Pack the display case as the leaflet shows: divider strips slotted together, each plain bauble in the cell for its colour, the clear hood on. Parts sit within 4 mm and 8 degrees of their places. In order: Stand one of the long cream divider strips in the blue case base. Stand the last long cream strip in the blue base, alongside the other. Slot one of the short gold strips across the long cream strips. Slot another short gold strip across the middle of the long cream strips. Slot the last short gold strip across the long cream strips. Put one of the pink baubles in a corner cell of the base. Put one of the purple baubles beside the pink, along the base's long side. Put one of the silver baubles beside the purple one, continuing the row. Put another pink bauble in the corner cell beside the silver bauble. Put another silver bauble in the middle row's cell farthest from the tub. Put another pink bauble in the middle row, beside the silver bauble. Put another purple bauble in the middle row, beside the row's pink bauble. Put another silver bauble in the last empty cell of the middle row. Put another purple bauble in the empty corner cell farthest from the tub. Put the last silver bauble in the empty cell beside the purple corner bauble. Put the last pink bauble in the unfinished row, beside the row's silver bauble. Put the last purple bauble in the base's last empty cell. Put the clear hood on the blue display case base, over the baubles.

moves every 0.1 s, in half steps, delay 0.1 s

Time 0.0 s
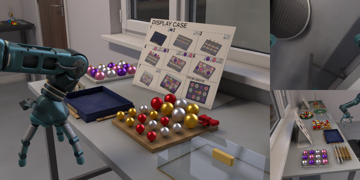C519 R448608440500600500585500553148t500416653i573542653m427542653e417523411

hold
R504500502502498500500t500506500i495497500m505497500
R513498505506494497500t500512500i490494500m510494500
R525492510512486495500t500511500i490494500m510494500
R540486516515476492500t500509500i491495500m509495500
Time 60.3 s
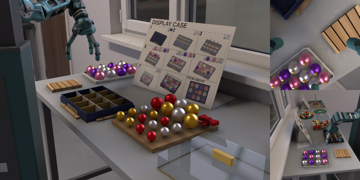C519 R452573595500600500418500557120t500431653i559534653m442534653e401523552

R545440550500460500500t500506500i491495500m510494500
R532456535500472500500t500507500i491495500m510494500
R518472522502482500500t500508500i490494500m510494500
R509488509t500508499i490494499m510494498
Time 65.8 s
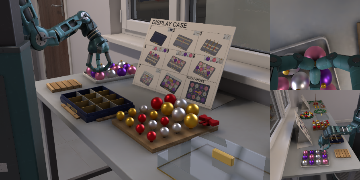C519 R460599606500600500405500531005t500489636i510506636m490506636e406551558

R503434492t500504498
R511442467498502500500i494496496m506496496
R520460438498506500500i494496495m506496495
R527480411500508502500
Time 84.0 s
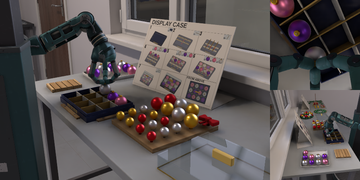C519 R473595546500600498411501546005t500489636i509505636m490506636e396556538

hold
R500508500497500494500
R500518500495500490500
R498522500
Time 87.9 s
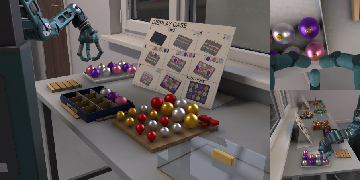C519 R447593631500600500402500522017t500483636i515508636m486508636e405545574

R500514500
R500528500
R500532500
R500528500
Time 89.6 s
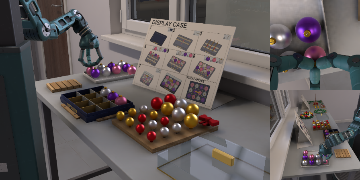C519 R447600631500600500402500522005t500489636i510506637m491505637e405546573

R500462498t500503498i495497496m505497496
R501440492
R506432479t500504497i494496495m506497495
R513448444m506496495
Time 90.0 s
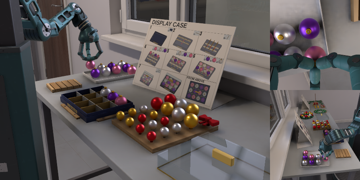C519 R447588628500600500402500522005t500489636i510506636m491505636e406546573

R521470409
R527488387
R530498374
R530502372
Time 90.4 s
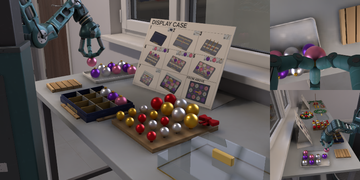C519 R453584606500600500402500522005t500489636i510506636m491505636e404552558

R530500374
R530500374
R530500376
R528500381
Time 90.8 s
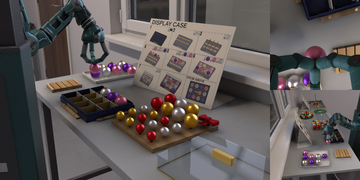C519 R460584578500600500402500522005t500489636i510506636m491505636e398555543

R525504389
R518524416
R513544444
R507550471
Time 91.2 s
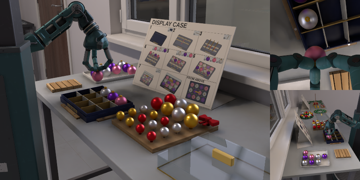C519 R465589559500600500402500522005t500489636i510506636m491505636e392556537

R501544492
R500526500
hold
hold
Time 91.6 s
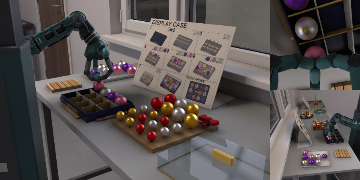C519 R465595558500600500402500522005t500489636i510506636m491505636e390556536

hold
R500510500498498498500
R500520502496498496500
R500520502
R500516500
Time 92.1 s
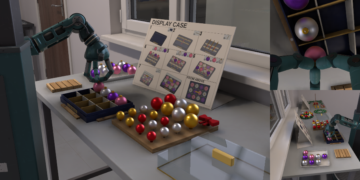C519 R465598558502600498402502521005t500489636i510506636m491505636e389556536

R500510500
hold
hold
R500500500
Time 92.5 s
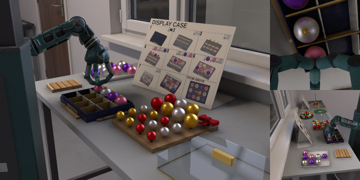C519 R465600558502600498402502521005t500489636i510506636m491505636e389556535

Ri495497496m505497496
Rt500501499i498499499m502499499
Rt500499500i501500500m499500500
Rt500498500i501501500m499501500
Rt500497500i502501500m498501500
Rt500495500i505503500m495503500
hold
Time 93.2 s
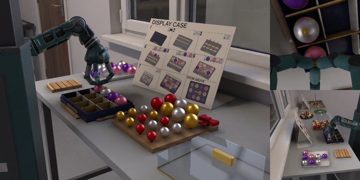C519 R465600558502600498402502521010t500486636i512507636m489507636e389556535

Rt500497500
R500498500
R500484500
R500468504
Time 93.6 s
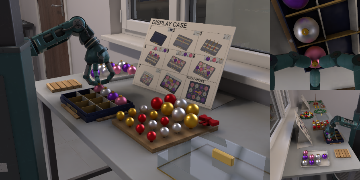C519 R465598558502600498402502521017t500483636i515509636m486508636e389556536

R500464520
R502468540
R503482572
R504494598500500502500
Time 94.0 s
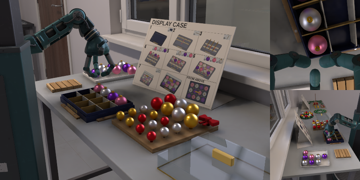C519 R465592567502600498402502521017t500483636i515509636m485508636e394556539

R503500614
R504500620502500502500
R502498622
R502498622
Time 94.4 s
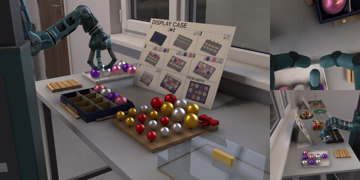C519 R466592593501600498402501521017t500483636i515509636m485508636e405553551

R502498620
R503498616504500502500
R502500602
R502500582
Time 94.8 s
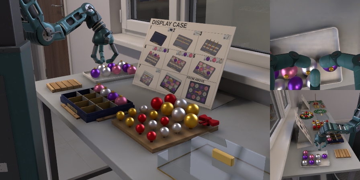C519 R466592618500600499402500521017t500483636i515509636m485508636e412546568

R501504552
R501506526
R501506510
hold
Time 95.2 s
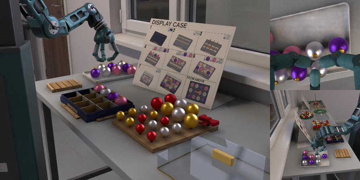C519 R466593625500600500402500521017t500483636i515509636m485508636e414543574

hold
hold
R500514498
R500528498
R500532498
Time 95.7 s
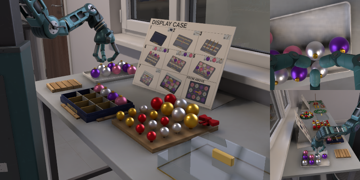C519 R466595625500600500402500521017t500483636i515509636m485508636e414544573

R500528498
R500516500
hold
hold
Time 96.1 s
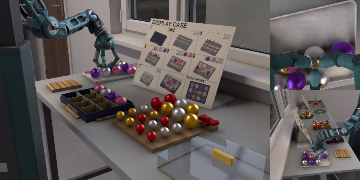C519 R466600625500600500402500521017t500483636i515509636m485508636e414544573

hold
Rt500505500i496498500m504498500
hold
Rt500505500i496498500m504498500
Rt500504500i496497500m504498500
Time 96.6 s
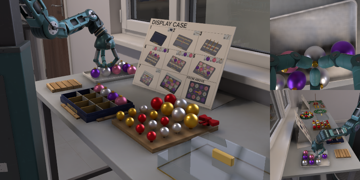C519 R466600625500600500402500521010t500487636i512507636m488507636e414544573

Rt500504500i496498500m504498500
Rt500504500i496497500m504498500
Rt500501499i498499498m502499498
Rt500502497i495497495m505497495
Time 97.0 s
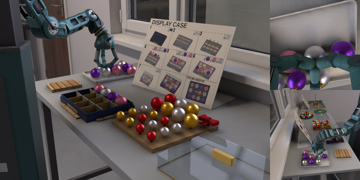C519 R466600625500600500402500521005t500490637i510506638m490506638e414544573

R500494500
R500476500
R500452496t500503498
R501434490t500504497i494497496m506497496
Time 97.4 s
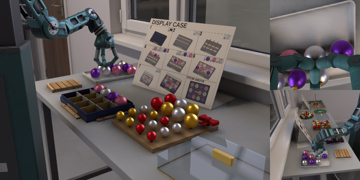C519 R466596625500600500402500521005t500489636i510506636m491505636e414544573

R503438466500504500500i494496495m506496495
R505458431500508500500
R508478401500510500500
R511492384498512500500
